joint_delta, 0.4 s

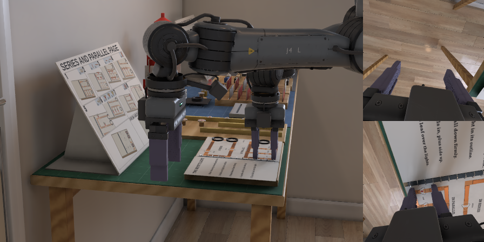R joints -3 7 -38 87 -28 -80 -23, 285 -31 33, -3 0 -100, 100 -1 -3, 34. L joints 5 2 24 91 0 -97 -24, 429 419 146, 0 0 -100, 0 -100 0, 94. Torso joints 716. Base. Camera 214 1330 466, 20 -95 -25, -98 -20 0

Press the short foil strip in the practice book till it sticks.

R498497505503496495498500
